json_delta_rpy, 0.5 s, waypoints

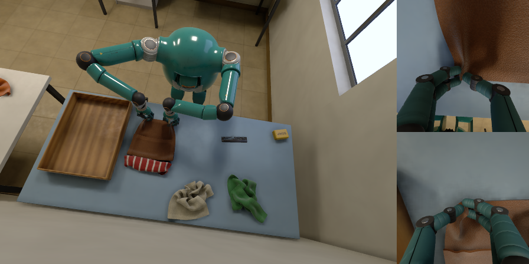R 364 -232 16, -1 3 -100, -1 100 3, 0, tips 0 -6 139, 12 7 142, -12 11 143. L 369 -66 16, 1 2 -100, 0 -100 -2, 1, tips 0 8 140, 12 -11 143, -12 -10 143. Base. Camera 864 63 1117, -38 5 -92, -12 99 10

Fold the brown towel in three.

{"right": {"position": {"x": -0.1, "y": 7.0, "z": -1.0}, "thumb": {"thumb_x": 0.0, "thumb_y": 9.1, "thumb_z": -2.6}, "index": {"index_x": 0.0, "index_y": -7.3, "index_z": -1.4}, "middle": {"middle_x": 0.0, "middle_y": -10.8, "middle_z": -2.7}}, "left": {"position": {"x": -0.1, "y": -7.6, "z": -0.3}, "rotation": {"roll": -0.1, "pitch": 0.0, "yaw": 0.0}, "grip": 0.00, "thumb": {"thumb_x": 0.0, "thumb_y": -11.9, "thumb_z": -4.0}, "index": {"index_x": 0.0, "index_y": 11.4, "index_z": -3.1}, "middle": {"middle_x": 0.0, "middle_y": 10.8, "middle_z": -2.4}}}
